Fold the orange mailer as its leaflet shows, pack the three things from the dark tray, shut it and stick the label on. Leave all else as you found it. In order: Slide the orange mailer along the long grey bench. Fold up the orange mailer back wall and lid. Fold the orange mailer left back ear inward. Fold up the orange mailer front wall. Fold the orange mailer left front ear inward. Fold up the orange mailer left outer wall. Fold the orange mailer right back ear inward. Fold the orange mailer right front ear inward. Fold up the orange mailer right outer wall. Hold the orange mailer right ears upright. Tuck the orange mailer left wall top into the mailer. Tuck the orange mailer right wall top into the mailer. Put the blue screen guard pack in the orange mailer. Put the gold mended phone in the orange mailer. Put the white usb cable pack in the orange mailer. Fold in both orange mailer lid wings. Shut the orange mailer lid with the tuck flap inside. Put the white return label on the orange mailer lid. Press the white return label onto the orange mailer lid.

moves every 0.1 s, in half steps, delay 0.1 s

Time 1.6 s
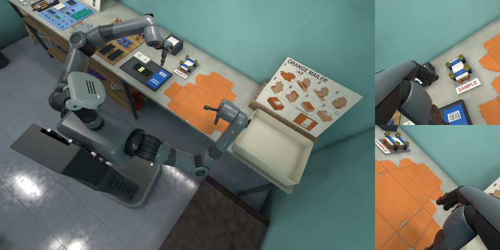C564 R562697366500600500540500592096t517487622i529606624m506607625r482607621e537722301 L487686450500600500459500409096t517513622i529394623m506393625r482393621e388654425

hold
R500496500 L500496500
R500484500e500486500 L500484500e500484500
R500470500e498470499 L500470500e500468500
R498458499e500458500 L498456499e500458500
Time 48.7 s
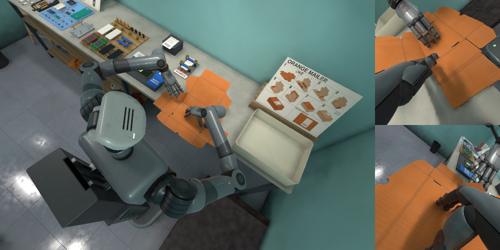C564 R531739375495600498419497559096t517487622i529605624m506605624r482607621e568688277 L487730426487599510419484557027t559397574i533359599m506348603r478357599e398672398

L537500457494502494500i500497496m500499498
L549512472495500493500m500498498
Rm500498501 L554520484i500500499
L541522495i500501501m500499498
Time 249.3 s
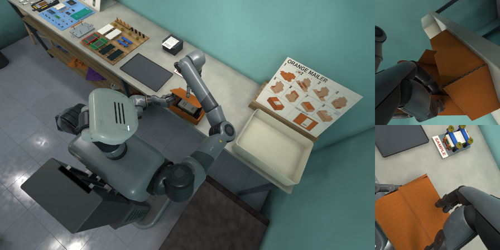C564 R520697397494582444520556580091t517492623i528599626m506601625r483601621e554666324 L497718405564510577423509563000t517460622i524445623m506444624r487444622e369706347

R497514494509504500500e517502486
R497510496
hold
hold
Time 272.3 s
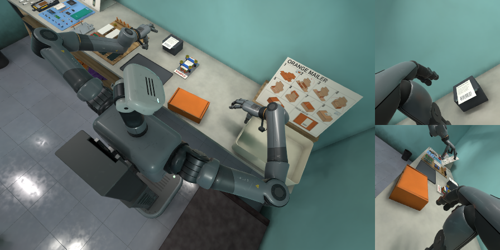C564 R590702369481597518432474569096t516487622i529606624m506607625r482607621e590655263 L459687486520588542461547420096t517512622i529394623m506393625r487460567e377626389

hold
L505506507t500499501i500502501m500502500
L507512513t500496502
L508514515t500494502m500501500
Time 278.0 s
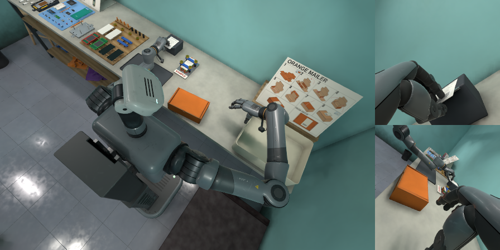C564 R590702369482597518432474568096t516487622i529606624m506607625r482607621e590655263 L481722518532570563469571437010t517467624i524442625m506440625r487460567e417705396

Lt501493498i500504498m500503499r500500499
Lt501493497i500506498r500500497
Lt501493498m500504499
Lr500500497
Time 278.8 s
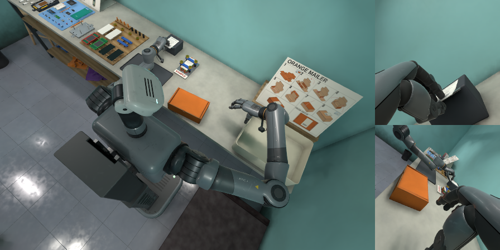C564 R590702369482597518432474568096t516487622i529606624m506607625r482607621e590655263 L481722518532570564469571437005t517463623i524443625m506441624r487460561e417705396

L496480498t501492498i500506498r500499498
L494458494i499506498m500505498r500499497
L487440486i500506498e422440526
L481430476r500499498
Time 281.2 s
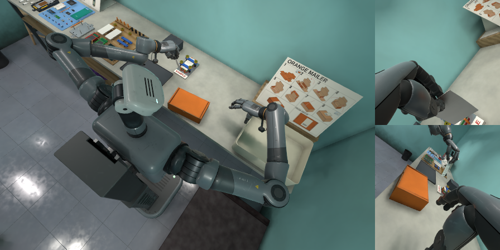C564 R590702369482597518432474568096t516487622i529606624m506607625r482607621e590655263 L500687446532593520416537461000t517459623i524447624m506445623r486457556e381636399

L544484394487532516500
L538488409488526514500
L523492444493516510500
L506496481
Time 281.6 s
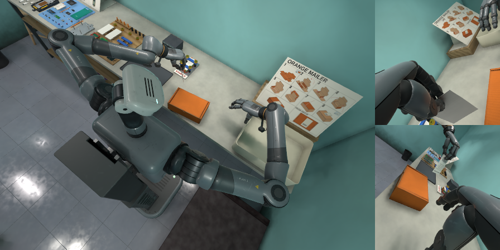C564 R590702369482597518432474568096t516487622i529606624m506607625r482607621e590655263 L508684427525597507407526475000t517459623i524447624m506445623r486457556e385635402

hold
hold
hold
hold
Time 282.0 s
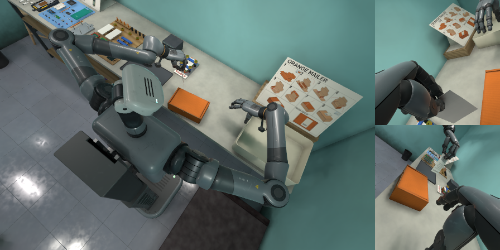C564 R590702369482597518432474568096t516487622i529606624m506607625r482607621e590655263 L507684427525597507407526475000t517459623i524447624m506445623r486457556e385635402

B496500500
B484500500
B468500500
B455500501
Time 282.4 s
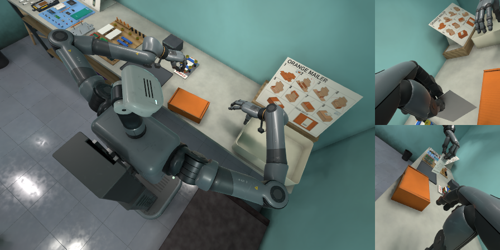C564 R587703365481597518432474569096t516487622i529606624m506607625r482607621e586655257 L505685423524597506406525475000t517459623i524447624m506445623r486457556e381635397

L492492489 B447500501
B447500501
B453500501
B464500501
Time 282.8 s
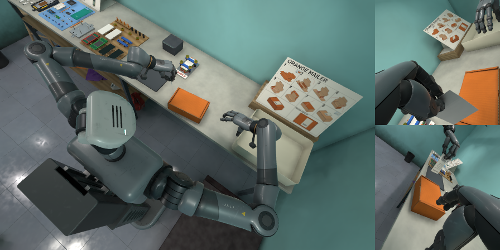C564 R573701345482597519432474568096t516487622i529606624m506607625r482607621e574655240 L490684403525597507407526475000t517459623i524447624m506445623r486457556e368635379

B479500501
hold
hold
hold
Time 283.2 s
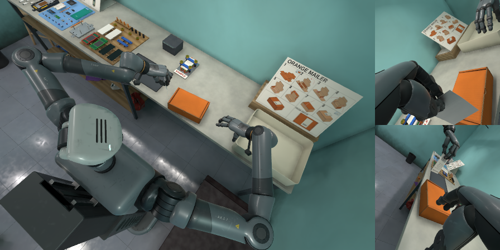C564 R570701341482597518432474568096t516487622i529606624m506607625r482607621e571655235 L487684399525597507407526475000t517459623i524447624m506445623r486457556e365635374

hold
hold
hold
hold
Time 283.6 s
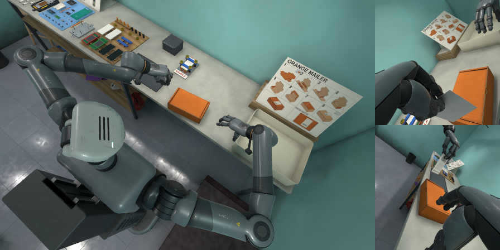C564 R570702342482597518432474568096t516487622i529606624m506607625r482607621e571655236 L488684399525597507407526475000t517459623i524447624m506445623r486457556e365635375

hold
hold
hold
Rt506503501i500503499m500501500
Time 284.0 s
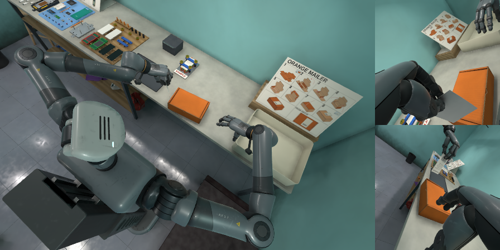C564 R570702342481597518432474568096t516487622i529606624m506607625r482607621e571655236 L488684400525597507407526475000t517459623i524447624m506445623r486457556e365635375

Rt534524502i501508496m500508499r500503499
Rt557553490i503524486m500521494r499512495
Rt553579469i503529480m500531488r498524488
Rt516588454i503527479m500530485r497526484
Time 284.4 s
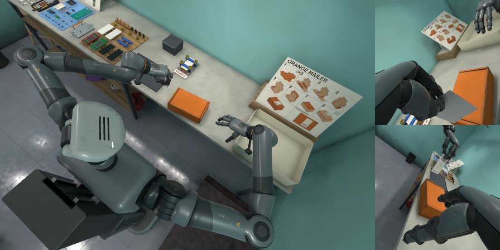C564 R570702342481597518432474568083t564521620i531620617m506622621r481615618e571655235 L488684400525597507407526475000t517459623i524447624m506445623r486457556e365635375

Rt487565462i502514487m500521487r498523482
Ri501507493m500513489
Ri501504495m500507492r499507493
Rt493505498m500504495r500503497
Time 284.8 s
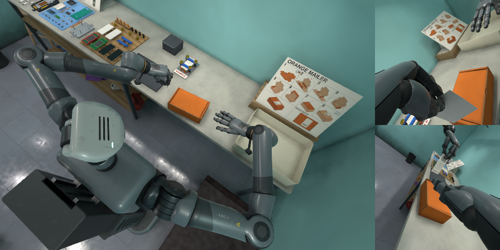C564 R570702342481597518432474568029t565599576i533639602m506650605r478642599e571655235 L488684400525597507407526475000t517459623i524447624m506445623r486457556e365635375

R502500505t494504499i500500499 L511502504504494497500
R504498514501496498500i500504495 L532508508509486491500
R505500523501494498500t498501500 L548516512512480486500
R509500530501494498500 L558518515516476484500
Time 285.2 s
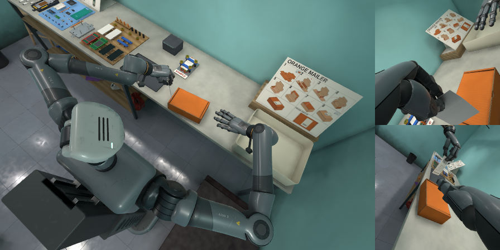C564 R571701344482597518430474567026t559603574i533639602m506653601r478644597e571656237 L492685401528595513410531470000t517459623i524447624m506445623r486457556e367638377

R509498534501492498500 L561516513518472480500
R510498535501492498500t501500500i500499500 L560516507519472478500
R509500537501492498500i500503496 L556516501519472481500
R511498538501492498500t499501500 L550516495519472481500
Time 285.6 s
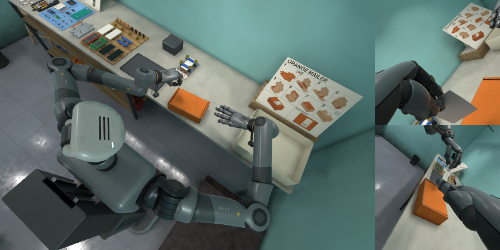C564 R573701351482597518426475563026t560602574i533638602m506653601r478644597e573661246 L505688404536588531423547458000t517459623i524447624m506445623r486457556e377656385

R511498538501492498500 L545516488519472481500e569584508
R509498537502492496500 L542518482519472481500t499495498i500505498m500502499e572576502
R509498537502492496500t496502500 L537516477519472481500
R509498537502490496500t495502500i500502497 L534516475519472481500
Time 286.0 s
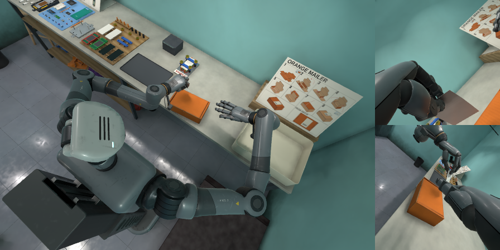C564 R575701360482597518422475557027t560602574i533640600m506653601r478644597e573664256 L515692402539577550440563450000t516459622i524447624m506445623r486457556e392674387

R510498540502490496500 L530516473519472481500
R510498540501492498500t499500500i500503496 L527518476519472481500
R509500537501492498500t502499500i500503496 L524516477519472481500
R509502537502492496500 L521516477518472480500e571536475
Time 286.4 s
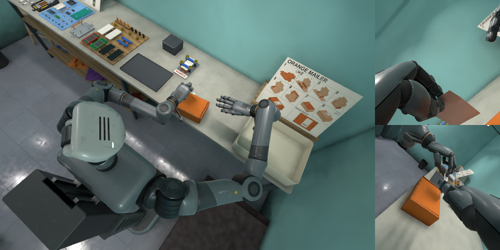C564 R577701368483597517418476552026t556604574i533640600m506653601r478644597e572665269 L521695398537563568461577449000t516460622i524447624m506445623r486457556e407688383

R507502538502492496500 L520516479518472480500
R506506540503492499500 L520516479519472483500
R503514536501492498500 L516528484514480487500
R498520533501494498500 L507548492507490492500
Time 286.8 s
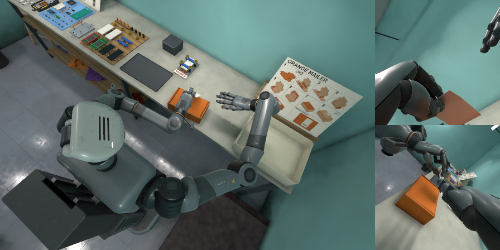C564 R579703377483597517414477545027t558603574i533640600m506653601r478644597e568664284 L526699393528548583484588455000t516460622i524447624m506445623r486457556e425697376

R494524528502496496500 L497558496
R489528521 L495552493e499512490
R487530516501498498500 L493542487
R487536511 L492532485
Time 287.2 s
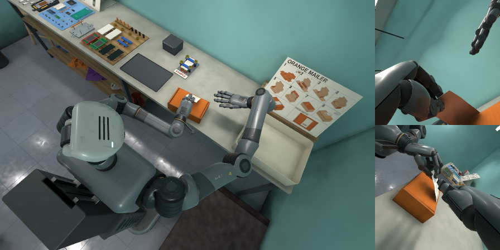C564 R577708382484597518412478543027t558603574i533640600m506653601r478644597e565665290 L525710392528546584486589456000t516460622i524447624m506445623r486457556e425701373

R486536508 L492528485
R485532508e497508501 L493526487
R485528506 L494524490
R488522505 L495522493
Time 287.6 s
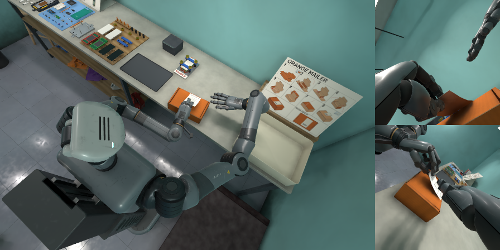C564 R574715384484597518412478543027t558603574i533640600m506653601r478644597e564667291 L523715389528547584486588456000t516460622i524447624m506445623r486457556e424703371

R492518502 L497516494
hold
hold
hold
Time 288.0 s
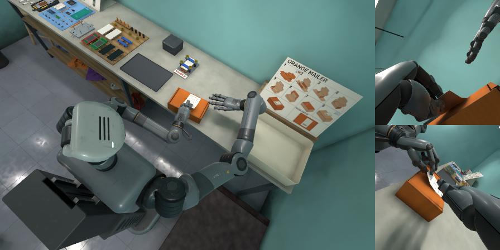C564 R573718384484597518412478543027t558603574i533640600m506653601r478644597e564669291 L523718388528547584486588456000t516460622i524447624m506445623r486457556e424704370

hold
L502500496
L506500494500498500500t501495498
L507500492
L506498494500498500500
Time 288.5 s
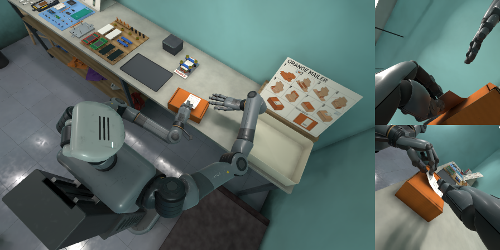C564 R573718384484597518412477543027t558603574i533640600m506653601r478644597e564669291 L523718388527547584486588455000t516460622i524447624m506445623r486457556e425704369

hold
L501500498
hold
hold
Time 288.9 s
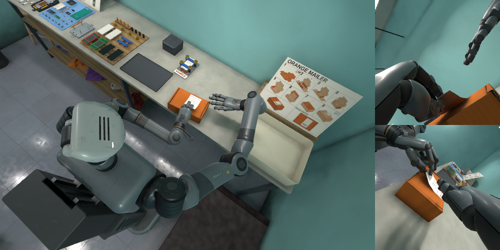C564 R573718384484597518412477543027t558603574i533640600m506653601r478644597e564669291 L524718387526547584486588455000t516460622i524447624m506445623r486457556e426704368

R478510511
R455522523
R440530531
R436532534
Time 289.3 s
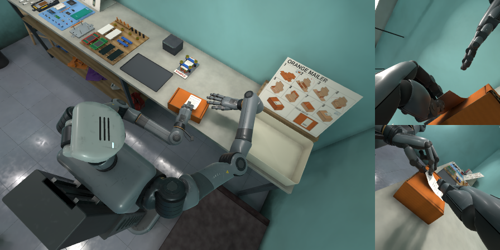C564 R567721387484597518412477543027t558603574i533640600m506653601r478644597e562672292 L524718387526547584486588455000t516460622i524447624m506445623r486457556e426705368

R434536533
R442538528
R460546519
R478546511e486512513
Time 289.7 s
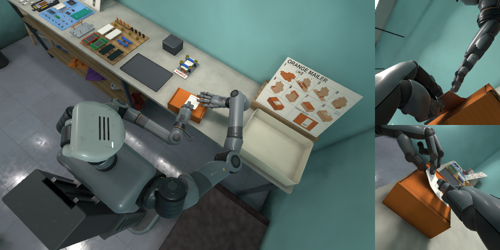C564 R555728393484597518412478543027t558603574i533640600m506653601r478644597e560675294 L524718387526547584486588455000t516460622i524447624m506445623r486457556e426705368

R495540502
R503532499i500502497
R505534496i500501498
R505540496
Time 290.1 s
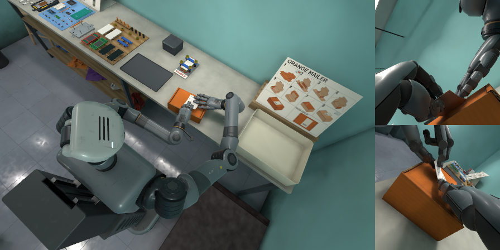C564 R552735395482597519413476543029t558603574i533644596m506654599r478644597e557678297 L524718387526547584486588455000t516460622i524447624m506445623r486457556e426704368

R506544497i500499501
R507544495i500498503m500497504
R506540494m500496506
Ri499496505m500495507
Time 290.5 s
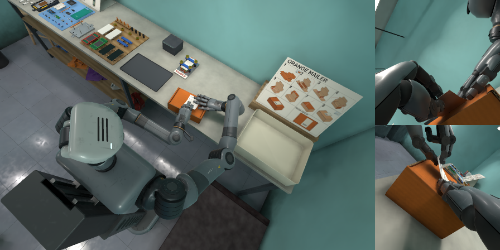C564 R553738395478595521414471542033t558603574i534648590m506658595r478645596e555679298 L524718386526547584487588455000t516460622i524447624m506445623r486457556e426704368

Rt500500501i499495506m500494508r500498502
R506536497i499494507m500492510r500498503
Ri499493507m500492511 Lt501496499i500504499m500502500
Rt501499501m500491511r500498503 L503498504t500499500i500501500m500501500
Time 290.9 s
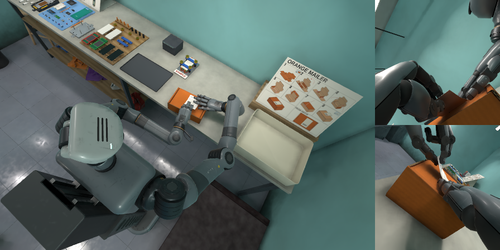C564 R552738395477595521415470543033t557604574i534648590m506658595r478645595e555679299 L524718386526547584487588455000t516460622i524447624m506445623r486457556e426704368

Rt502499501m500490512 Lt500501500i500499500m500499500
Ri499491510m500489513r500499502 L503498506t500501500i500498500m500498500
Ri498488512m500488514r500499501 L503498506t500499500i500501500m500500499
Ri499490511m500487514r500498502 L503496506t500499500i500499500m500499500
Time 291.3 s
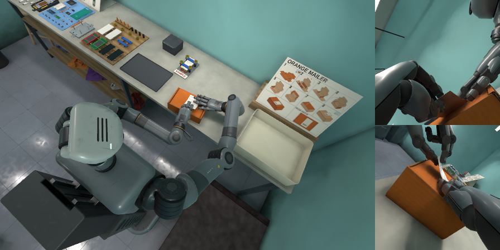C564 R552738395477595521415470542032t557604574i534647590m506658595r478645596e555679299 L524717387526547584487589455000t516462623i524447624m506444623r486457556e426704368

Ri499490511m500486515r500497503 Lt500501500i500498500m500498500
Ri499490512m500486515r500499501 L503498506t500509500i501490500m500491501r500501503
Rm500484516 L503498506t500505500i500495501m500498501r500501505
Ri499489513m500484516 L503498506t500509500i501492501m500494501r500501505
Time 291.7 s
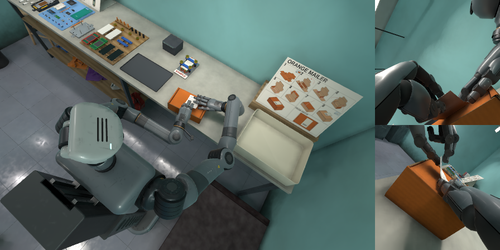C564 R552738395477595522415469542031t558603574i534646591m506657597r478643598e555679299 L524716387526547584487589455006t517465623i524443624m506441623r486458557e426704369

Rm500483517 L503498504t500511499i501493500m500494500r500501505
Ri498488513r500500499 L501500498t500511499i501493500m500493500r500501505
Ri498487514m500483517r500500499 L498502492t500508499r500501504
Rm500482517r500500498 L494502485t500503500
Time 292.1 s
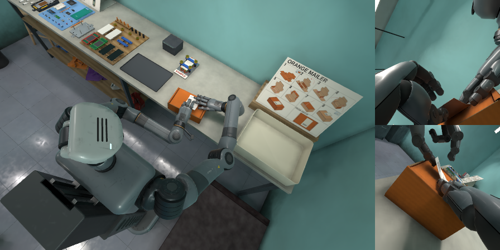C564 R552737395476595522415469542031t558603574i534646592m506656597r478643599e555679298 L524715387526547585487589455030t517479623i525433625m506433624r487460564e426704369

R510538494489500483500i498486515m500482518r500500498 L492502477r500500502
Rm500482518r500501496 L490500472t499498500r500500501
Ri498486515m500481518r500502495 L489500469t499497500
Ri498487514m500480519r500502495 L488500464t498496500e488522480
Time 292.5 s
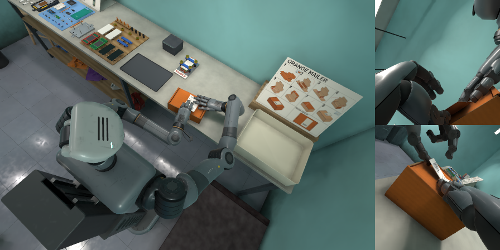C564 R552738395476594522414469540031t557603574i534645593m506656598r478644597e555679298 L522716385526546585487589456032t518480624i525432625m506432624r487460567e425705368

Rm500479519r500501496 L486498458t498496499e483530468
R511538497i498485515m500479520r500498502 L485498460t497496499e485528469
Ri498485516m500478520r500498504 L491502479t500497500e489518478
Ri498484516m500478520 L498506495e495510488
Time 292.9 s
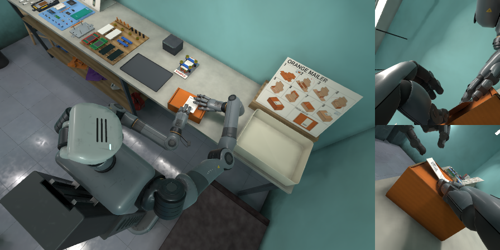C564 R552737394476594523414469541030t558603574i534645593m506655599r478645594e555679299 L519715377527546585487589456028t516476623i525432625m506432624r487460567e423709363

Ri498483516m500477520r500499503 L504506502499500502500
Rt499500500i498483517m500477521r500500501
Rm500477521
Ri498483516m500477520
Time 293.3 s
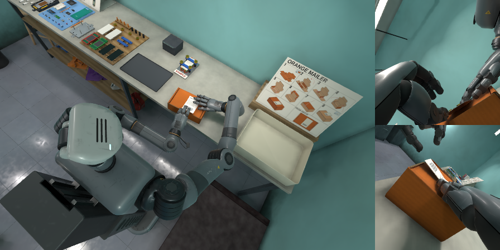C564 R552737394476594523414468540030t558603574i534644595m506654600r478644597e555679298 L518715376526547585486589456026t517474624i525432625m506432624r487460567e422711362

Ri498484515
hold
Ri498483516m500476520 L506506510
Ri498483516 L508508511
Ri498482516
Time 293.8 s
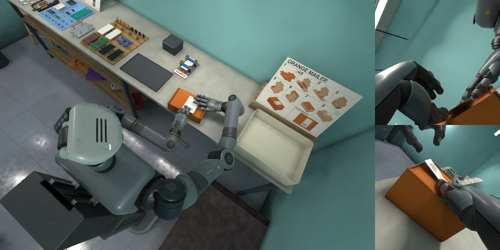C564 R552737394476594523414468540029t558603574i533644595m506653601r478644597e555679298 L519715376526547585486589456026t517474624i525432625m506432624r487460567e422711362

Ri498483516
hold
Ri498482516
R514542499i498483515
R514538499
R516534500i498482515
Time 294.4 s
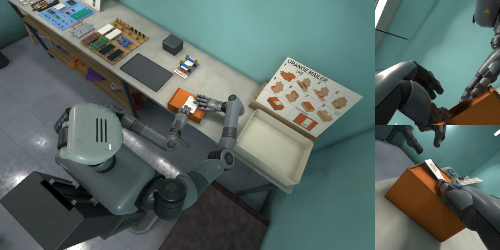C564 R552737395476594523414468540028t558603574i533643596m506653602r478644597e555679299 L519716376526547585486589456026t517474624i525432625m506432624r487460567e422711362

R517530502
R519526503
R519524506
R522524510i498484513m500480516
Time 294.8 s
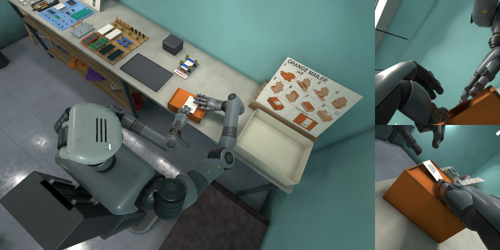C564 R552735395477595522413470540026t558603574i533641598m506651604r478644597e555678299 L519715376526547585486589456026t517474624i525432625m506432624r487460567e422711362

R521526511i498484513m500481515
R516530509i498486511
Ri498487511
Ri498488510m500483513
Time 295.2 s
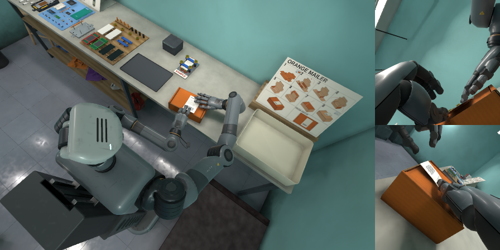C564 R553734396478595522413471539024t558603574i533638601m506648606r478644597e553677302 L519715376526547585486589456026t517474624i525432625m506432624r487460567e422711362

Rm500484512
Ri499489509m500485512
R516534504i499490509m500487511 L502506508
R515538501i499491508m500488510 L497508514497500501500
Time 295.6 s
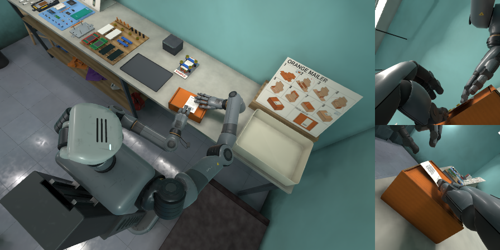C564 R553735396478595522413471539025t558603574i533639600m506649605r478644597e553676302 L519716376526547585486589456026t517474624i525432625m506432624r487460567e422711362

R513544500i499491508m500489510 L494510519
R512550500i499492508m500487511 L489512524496502503500
R510554499m500487512 L489512524495502502500
R507554499i499490510 L490512522
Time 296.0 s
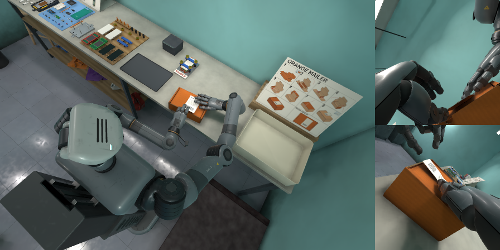C564 R553736396477595522413470540029t558603574i533644595m506654600r478644597e553677302 L517717379527548583485588454026t517474624i525432625m506432624r487460567e419710363

R507554499 L492510519497502501500
Rt501500500i498487513
R506548501i498487514m500482517 L500504509
Rt500501500m500482518
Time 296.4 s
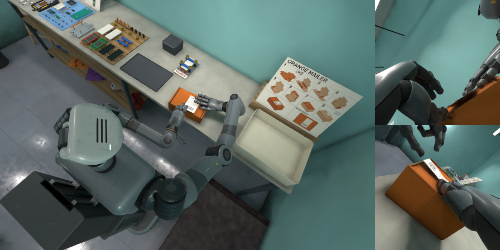C564 R553738396475594523415467540030t557603574i534645593m506655598r478644597e552678303 L515718381527549582485587453026t517474624i525432625m506432624r487460567e416710364

Rt501500499i498486515m500481518 L503504506
L504506509
Rt499500500i498484516m500480519 L505506512
Rt499500500i498483517m500479520 L507506513
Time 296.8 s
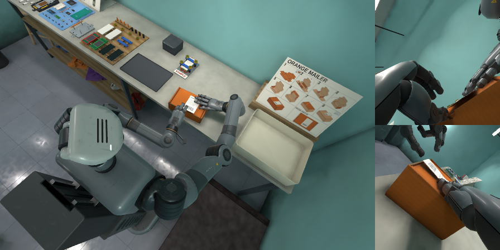C564 R553738396475594523415467540030t558604573i534646593m506655598r478644597e552678303 L515718382527549583484587453026t517474624i525432625m506432624r487460567e416710364

Rt501500500m500478520 L508506515
Ri498482517m500478520 L508506515
Rt501500500 L508506515
Rm500477520 L506506515
